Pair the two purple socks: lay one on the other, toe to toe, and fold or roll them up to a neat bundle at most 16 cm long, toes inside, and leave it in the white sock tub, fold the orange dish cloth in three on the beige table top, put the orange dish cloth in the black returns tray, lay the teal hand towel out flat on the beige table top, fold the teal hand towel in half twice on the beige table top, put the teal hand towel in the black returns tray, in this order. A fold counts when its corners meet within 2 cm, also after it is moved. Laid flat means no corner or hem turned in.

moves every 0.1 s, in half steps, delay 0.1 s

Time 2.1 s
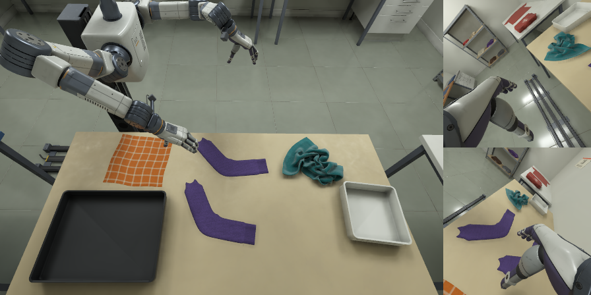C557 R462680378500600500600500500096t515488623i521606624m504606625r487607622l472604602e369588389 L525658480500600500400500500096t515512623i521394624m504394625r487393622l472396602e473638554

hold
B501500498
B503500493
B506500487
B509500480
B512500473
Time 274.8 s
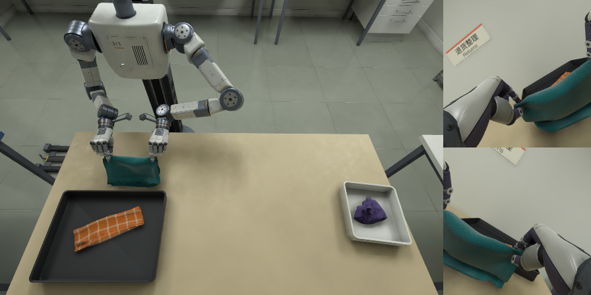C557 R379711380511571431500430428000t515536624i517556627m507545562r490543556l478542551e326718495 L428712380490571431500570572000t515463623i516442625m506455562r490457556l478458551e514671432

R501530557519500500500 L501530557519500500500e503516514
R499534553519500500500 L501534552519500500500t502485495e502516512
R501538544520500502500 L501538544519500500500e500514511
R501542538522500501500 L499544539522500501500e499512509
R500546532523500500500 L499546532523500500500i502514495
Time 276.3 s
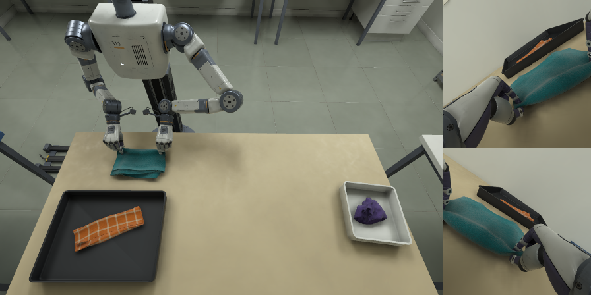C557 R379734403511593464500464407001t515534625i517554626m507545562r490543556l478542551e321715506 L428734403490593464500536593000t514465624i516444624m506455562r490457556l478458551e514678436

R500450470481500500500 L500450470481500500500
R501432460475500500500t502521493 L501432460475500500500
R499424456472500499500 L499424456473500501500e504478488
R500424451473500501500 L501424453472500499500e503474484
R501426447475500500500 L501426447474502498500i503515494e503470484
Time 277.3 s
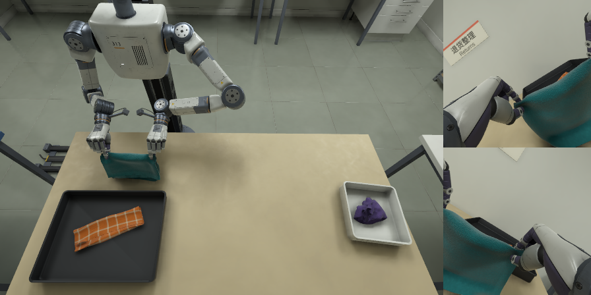C557 R379702376511575434500434425000t514535625i517554626m507545562r490543556l478542551e325718484 L428702376490574434500567575000t515464624i517443625m506455562r490457556l478458551e515665429

R500454434489500500500 L500454434489500500500e497476486
R500472464 L499472462
R500490489496500499500
hold
L501500502
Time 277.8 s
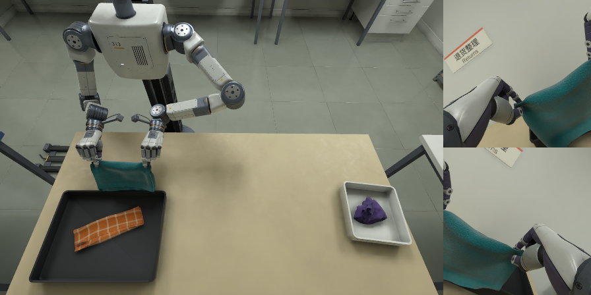C557 R379692362511569429500428430000t514535625i517554626m507545562r490543556l478542551e327717470 L428693362490569429500572570000t515464624i517443625m506455562r490457556l478458551e514660426

hold
hold
R497502499
L502500499
hold
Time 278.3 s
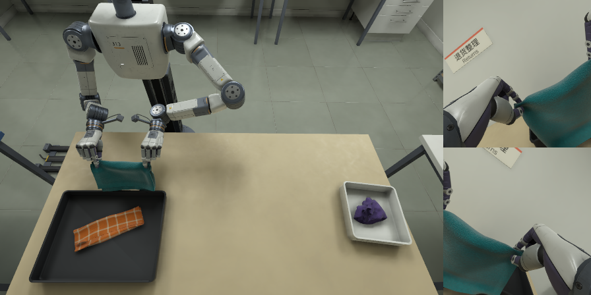C557 R379693362511569428500428431000t514535625i517554626m507545562r490543556l478542551e327717470 L428693362490569429500572570000t515464624i517443625m506455562r490457556l478458551e514660426

hold
hold
hold
hold
hold
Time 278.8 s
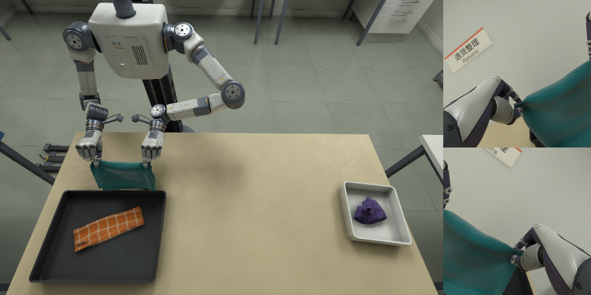C557 R379693362511569428500428431000t514535625i517554626m507545562r490543556l478542551e327717470 L429693362490569429500572570000t515464624i517443625m506455562r490457556l478458551e514660427

hold
hold
hold
hold
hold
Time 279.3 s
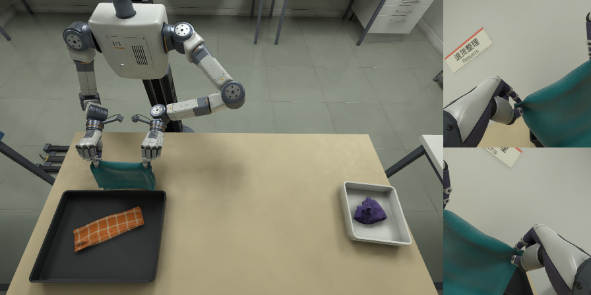C557 R379693362511569428500428431000t514535625i517554626m507545562r490543556l478542551e327717470 L429693362490569429500572570000t515464624i517443625m506455562r490457556l478458551e514660427

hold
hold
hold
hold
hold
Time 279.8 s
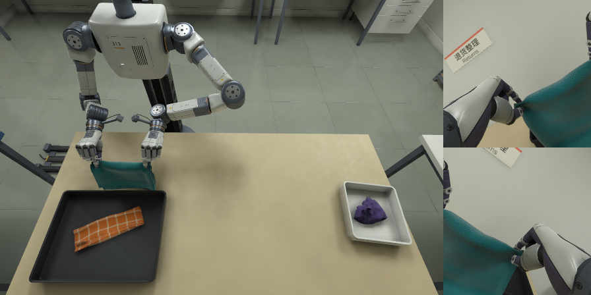C557 R379693362511569428500428431000t514535625i517554626m507545562r490543556l478542551e327717470 L429693362490569429500572570000t515464624i517443625m506455562r490457556l478458551e514660427

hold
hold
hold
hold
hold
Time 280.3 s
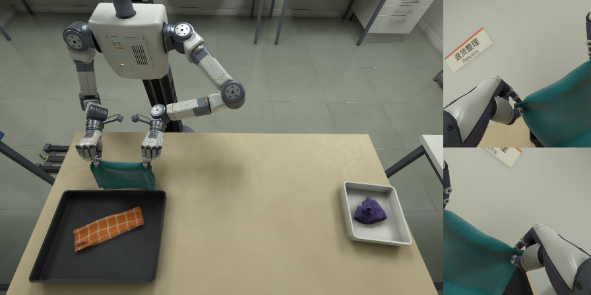C557 R379693362511569428500428431000t514535625i517554626m507545562r490543556l478542551e327717470 L429693362490569429500572570000t515464624i517443625m506455562r490457556l478458551e514660427

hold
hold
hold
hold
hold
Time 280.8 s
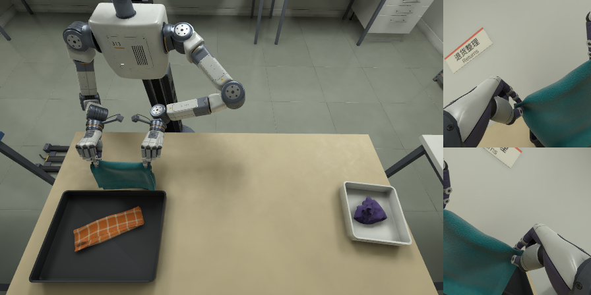C557 R379693362511569428500428431000t514535625i517554626m507545562r490543556l478542551e327717470 L429693362490569429500572570000t515464624i517443625m506455562r490457556l478458551e514660427

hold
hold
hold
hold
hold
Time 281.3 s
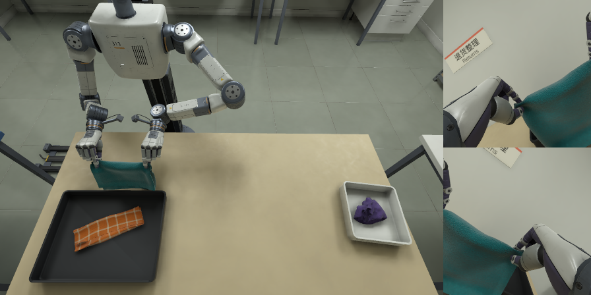C557 R379693362511569428500428431000t514535625i517554626m507545562r490543556l478542551e327717470 L429693362490569429500572570000t515464624i517443625m506455562r490457556l478458551e514660427

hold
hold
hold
R500478483 L499478484
R500458464 L500458464
R499456441 L501458442e495468485
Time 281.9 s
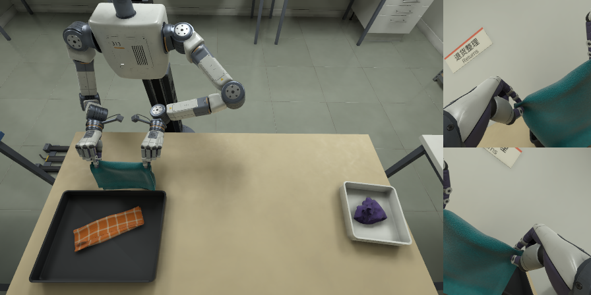C557 R379691361511569428500428431000t514535625i517554626m507545562r490543556l478542551e327716468 L428691361490569429500572570000t515464624i517443625m506455562r490457556l478458551e514659426

R500472428 L500474428e490474482
R500490420 L501490417e481488481
R500510422 L500508422e479496482
R501536447 L501536449
R502556480 L500556481
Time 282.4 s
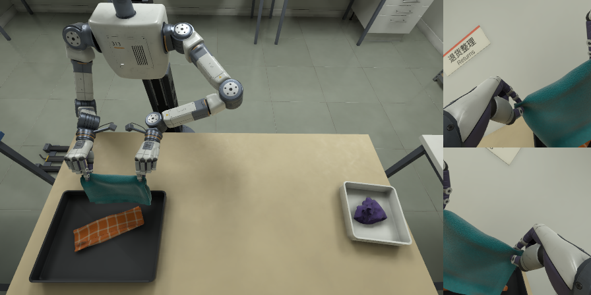C557 R379687341511569429500428430000t514535625i517554626m507545562r490543556l478542551e330711451 L429687341490569429500572570000t515464624i517443625m506455562r490457556l478458551e510655421

R501560515 L501562515
R500550536500500500500e493518547 L500550536
R499532553e488516551 L499532553500500500500e509516514
R498516562502500499500 L500516561502500499500e513508514
R498508568 L500508568e516508516
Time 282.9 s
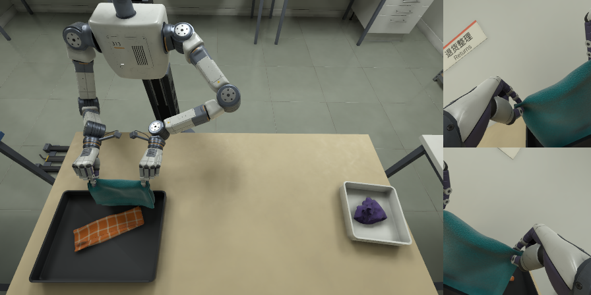C557 R379699346511569429500428430000t514535625i517554626m507545562r490543556l478542551e329715461 L428699346490569429500572570000t515464624i517443625m506455562r490457556l478458551e510661423

R501508570503500501500 L499508570503500501500e514510516
R501508570504500501500 L498508568503500501500e514510516
R500510566 L500510566504500499500e512512515
R498518566504500501500 L500518566504500499500e510518516
R499522564504500501500 L499522564504500501500e507518514
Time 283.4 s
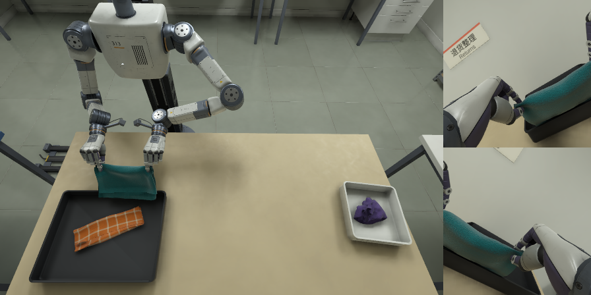C557 R379701364511571431500430428000t514535625i517554626m507545562r490543556l478542551e327718475 L428701364490571431500570572000t515464624i517443625m506455562r490457556l478458551e514664428

R500526561504500501500 L499528564506500500500e505520515
R500530559506500500500 L500530561506500500500e503522514
R500532559508500499500 L501532557508500499500e501522515
R501534557511500500500 L498534556510500499500e500522513
R501536557511500500500 L498534556511500500500e500520513
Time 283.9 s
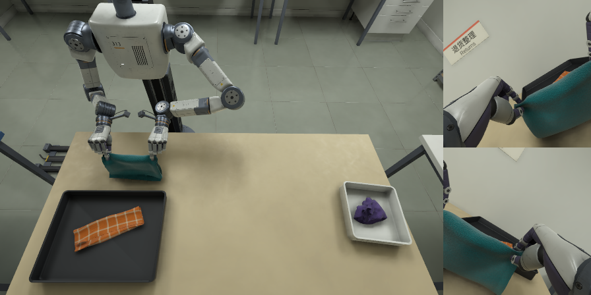C557 R378708380511575434500434425000t514534625i517554626m507545562r490543556l478542551e325718492 L429708381490575435500566575000t515464624i517443625m506455562r490457556l478458551e515670432

R500536555513500500500 L498536556513500500500e500520511
R499538551513500500500 L499538551515500499500
R499540545515500501500 L501542546515500499500
R501542538515498501500 L499544540515500501500
R500546536515498501500 L500546536515500501500
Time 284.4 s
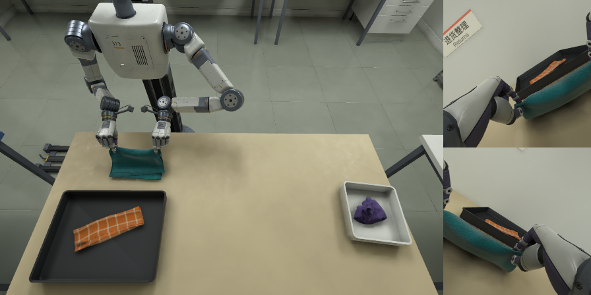C557 R378718395510582443500443418000t514534625i517554626m507545562r490543556l478542551e324716505 L428718395490582443500557582000t515464624i517444625m506455562r490457556l478458551e514675435

R500548532519500500500 L500546530517500500500e498510505
R500548525521500499500 L500546525521500499500
R500546519523500500500 L500546519523500500500
R500542517523500500500 L500544517523500500500
R500526511515500501500 L500526511515500499500
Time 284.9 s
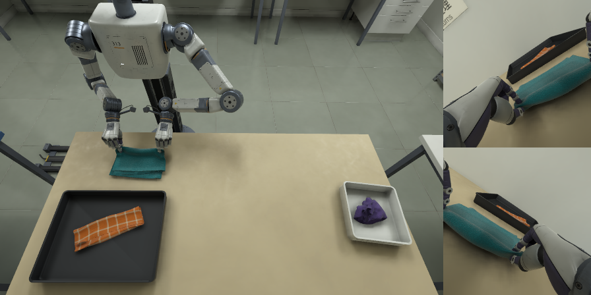C557 R378732403511591460500460408001t514533625i517553626m507545562r490543556l478542551e322714509 L428732404490591460499540592000t515465624i517444624m506455562r490457556l478458551e514679438

L499508504506500500500
hold
hold
R500502500502500499500 L500502500502502499500
R500502500504500499500t502518494i502486494m500499503r500499502l500499501 L501500502504502499500i501513495
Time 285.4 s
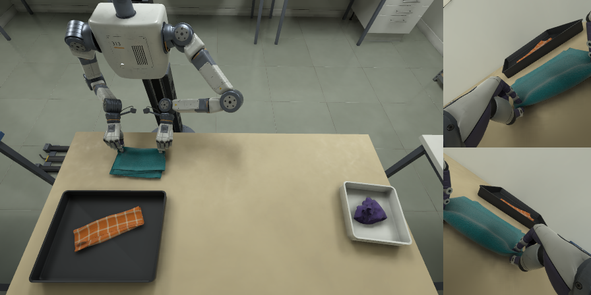C557 R378734404511593464500464407001t514533626i517552626m507545562r490543556l478542551e322714509 L428734405490593464499536593000t515465624i517445624m506455562r490457556l478458551e514679438

R499500503504500501500t501509497i500498498m500498507r500498506l501499503 L501500502504500501500t502487496i501509497m500500502r500501502l500501501
R499500503504500501500t501503499i499505500m500499507l501497506 L501500502t501496499i499500500m500501507r500501504l500501503
R501500504t501498499i498509499m500499508l501498507 L501500504504500501500t501502500i499494501m500500507r500504507l501503506
R501500502504500501500t502499499m500500503r500500502 L499500504t501505500i498491501m500501508r500502507l501502507
R499500503t502496499i499509499m500500502r500500502 L499500503504500499500t501505500i499492501r500501505
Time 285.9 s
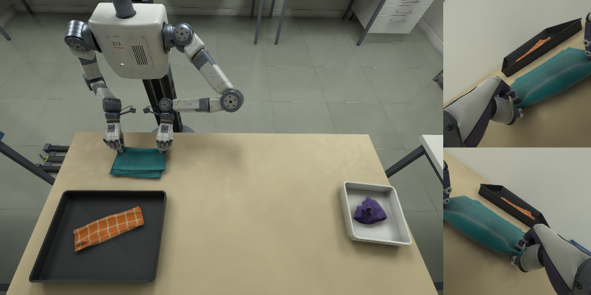C557 R378734405511594467500467406004t514532625i516559626m507543571r490541562l479539557e322715508 L428734405489594467500533594003t514467625i516442625m506456568r490459560l478460554e515679438

R499498503504500501500t501495499i499509499m500500502l500500501 L499500503504500499500t500506499i499492500m500501504r500499503
Rt500494500i499509499r500500502 Lt500504500i499493500m500500502r500500502
R501498502502500499500t499494500i499508499r500500502 L501498502503500501500t500504500i499492500
R501498502502500499500t499497501i500502501 L501498502504500501500t500503500i500497500
R501498502504500501500t500496500i501501501r500500501 L501498502t500505500i500498500
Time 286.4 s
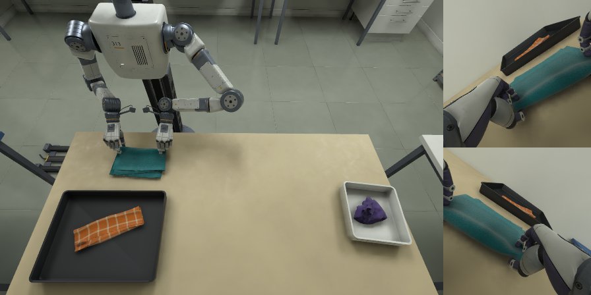C557 R378734406510595470500470405017t515525624i514572624m507543574r490541565l479539559e322715508 L428734406490595470500531595016t515474624i515430625m507457574r490460566l479461559e515678438

R501500502504500501500 L499500503504500499500
R501496502504500499500t500497500 L499496503504500501500i500499500e499492492
R501474502504500499500 L499472503504500501500e502482489
R499448498504500501500 L499448498504500501500e506476487
R498436488504498501500 L498436488504498501500e505472483
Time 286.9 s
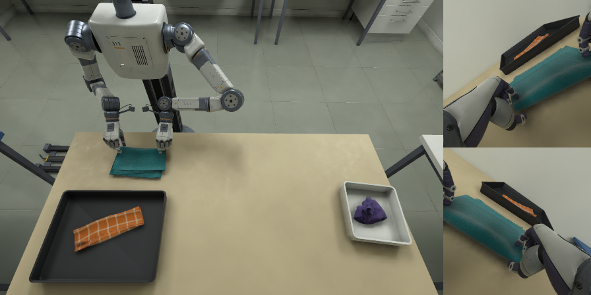C557 R378732407511596473500473404022t515521624i515573625m507543574r490541565l479539559e322715506 L428732407489596473500527596022t515479624i515428625m507457574r490460566l479461559e515676436

R496436470t500501500i499501500 L495438474504496501500e498470477
R493448437500494500500t500506499i500496500m500500499l500500499 L488448447503494501500e488472470
R490464410497490499500t500501500i500499500m499500500l500500501 L482464424503492501500t500498500i500502500e477478466
R487474395497488497500t500505499i500496499m500500499l500501500 L478472408503490501500t500499500i500501500e472480461
R486474393495488498500t500499500i500501500m500500501l500500501 L478474406501490502500t500499500i500501500e468480462
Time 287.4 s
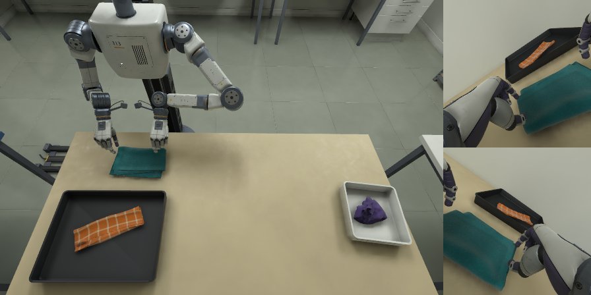C557 R377718395512596475505474404018t515524624i515571625m506543574r490541565l479539559e323717487 L426718397490596476496524597022t515479624i515428625m507457574r490460566l479461559e513669430

R486474393495488498500t500504500i500497500m500500499l500500499 L477474409501490502500t500499500i500501500e467484465
R486476393494488496500t500499501i500500501m500500501l501500500 L479476410501490502500e463484466
R486482393494488496500t500504500i500496500m500501500 L478482408499488503500t500495499i500506499m500500499r500500499e464488468
R486490393495488498500t500499500i500501500 L478488406499488503500t500499500i500501500m499500500r499500500e458494470
R485498389495488498500i499500500 L478498406501488502500t500495499i500505499m500500499r500500499e454498472
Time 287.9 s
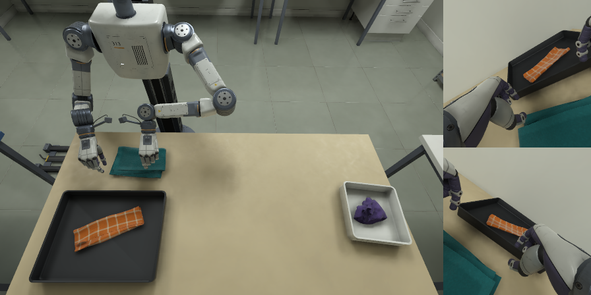C557 R373711364518594472516470406015t515526624i515568625m506544574r490541566l479539559e320711459 L419711370491597476484523596016t515475624i515432625m507457574r490460566l479461559e501665419

R485508389492488496500t500499500 L476508407501488502500t500502500i500499500m500500501r500500501e450500473
R485516391492488496500t500505499i500495499m500500499l500500499 L476516407499488503500t500496499i500505499m500500499r500500499e447504474
R486522393494488496500t500501500i500498500m500500501l499500500 L477520409499490503500t500500501i500500501m500500501r500500501e441506476
R487524390494488496500t501504499i501496499m500499500 L477524409499490503500t500497500i500503500m500499500r500500499e440506479
R487526390494488496500t500499501i500500501m500500501l500500501 L477524409499488503500t500500501i500500501m500500501r500500501e431506479
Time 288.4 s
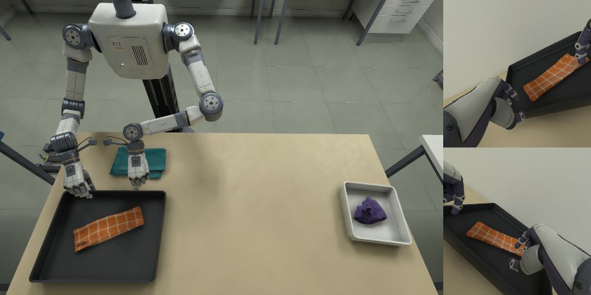C557 R370713337524593471524465409012t515528624i515567625m507544573r490541566l479539559e320703444 L414714348491597476475521595013t515473624i515434625m506457573r490460566l479461559e490665413

R488528392495488498500t500503500i500497500m500500499l501500500 L477524409499488503500e426506481
R487526395495488498500t500499501i500500501m500500501 L477524410499488503500e420504483
R488524405495490498500 L481522420499490503500t500499500e421502487
R489520419495492498500m500500501 L483520434498492501500e427500492
R494514453496494499500 L491512461
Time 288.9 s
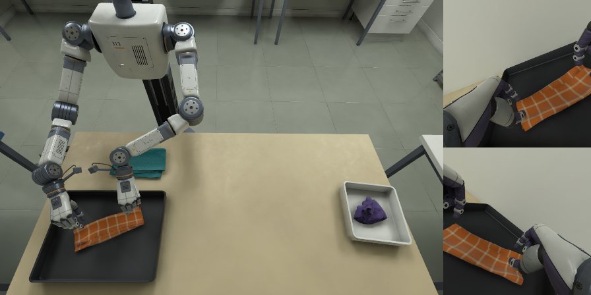C557 R367719309530591470533461414011t515528625i515566626m507543574r490541566l479539559e327688424 L408720324491597475465520592013t515473625i515434626m506457574r490460567l479461559e470666409

R500508483 L497504486498498501500
hold
R501500502
hold
hold
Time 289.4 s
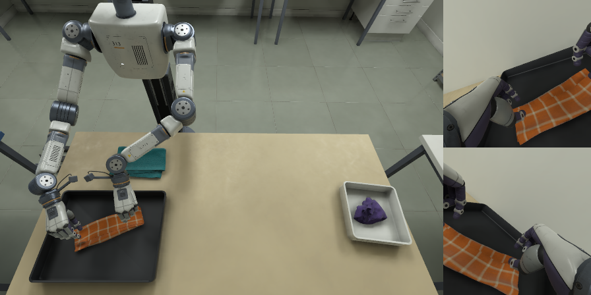C557 R366720303531590469535459416012t515528625i516566626m507543575r490541566l479539559e332682418 L406721319491596474463521591012t515472624i515434626m506457574r490460567l479461559e464666408

R500502500
hold
hold
R500518500 L499518498
R500536500 L499536498
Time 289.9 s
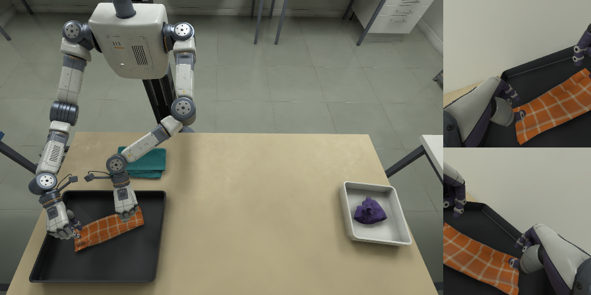C557 R366721303531590469535459416012t515528625i516566626m507543575r490541566l479539559e332682418 L406721319491596474463521591012t515472624i515434626m506457574r490460567l479461559e464666408

R500546500 L500546500
R500546500 L500544500
R500544500499502503500 L500544500
R499540503499504504500 L501540502
R493524517505510502500 L496524508502508499500
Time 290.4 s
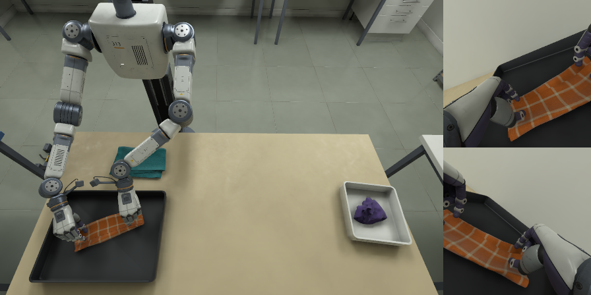C557 R366732303530590469535459415012t515528625i516566626m507543575r490541566l479539559e336682417 L406733319491596474463521591012t515472624i515434626m506457574r490460567l479461559e460671410

R487512536511516502500 L495510515504516501500
R485506550516520503500 L493504517505522502500t500502500
R486506551520520504500 L491504518505524502500t499504501e534494499
R484506552520522504500t499497500 L493504517507524502500
R484506550520524504500t499496500e470528536 L491504518507522502500t499505501
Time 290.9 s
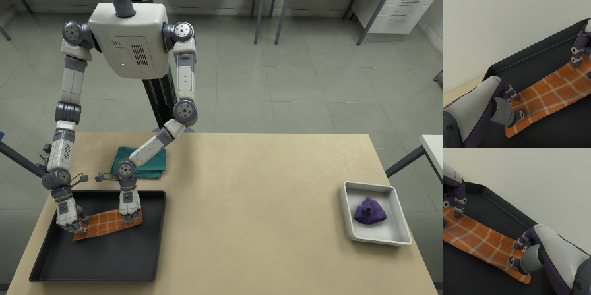C557 R362735314523594476522471407010t516530624i516566626m507543575r490541566l479539559e328691426 L405735323487597480478517596010t515470624i515434626m506457574r490460567l479461559e465672411

R484504550518524502500 L490504520507522502500t499505501
R485504550518522502500t499495501 L490504518506524500500
R485506550518522502500 L489504517506522500500t499506501
R487504543517520500500t499496501 L489502517506520500500
R492492526511512500500 L493492511
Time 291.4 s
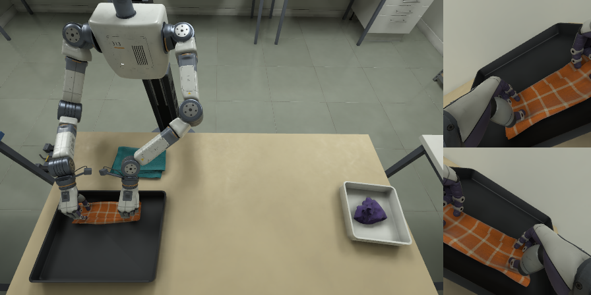C557 R358735327518598487502486401011t515528624i516566626m507543575r490541566l479539559e323698435 L402735328483598488497511599011t515471624i515434626m506457574r490460567l479461559e471670411

R496478508 L496480501500506500500
R499466496t500499500 L498466494500502500500t500502500
R501458491t500502500 L501456491t501498500
R500454489 L500454489t501497500e506472492
R500458487 L500458489e503472490
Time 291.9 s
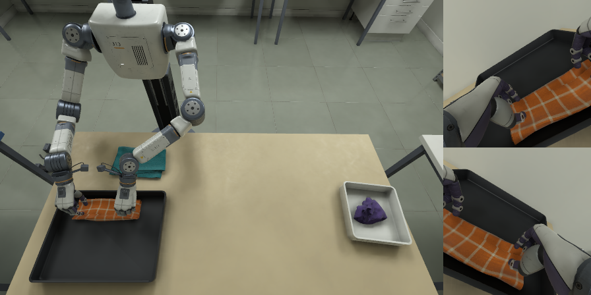C557 R358728328517598489498489401014t515526625i516566626m507543575r490541566l479539559e321698435 L401728328483598490502510599014t515475625i515434626m506457574r490460567l479461559e473667410

R499474492 L501474491
R501490497
L500500500
hold
hold
hold
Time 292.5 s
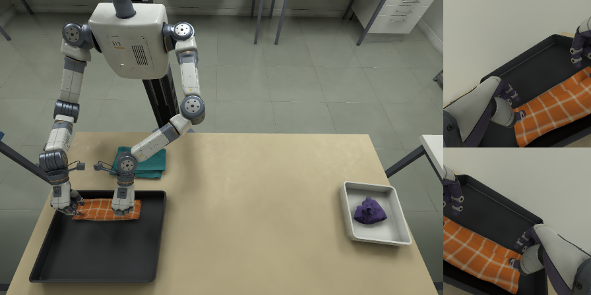C557 R358723327517598489499489401012t515527625i516566626m507543575r490541566l479539559e321695433 L401723326483598490502510599012t515473625i515434626m506457574r490460567l479461559e474664408

R502500499
hold
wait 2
R485516499494498500500t501504499i500495499m500500499 L483516500506498500500t500503500i500497500
R472534499489498500500t501508498i501491498m500500497r500500498l500500499 L468530500513498502500t500504500i500496500
R473544501491498499500t500504499i500496499m499500500r500499500l499500500 L467532503515498499500
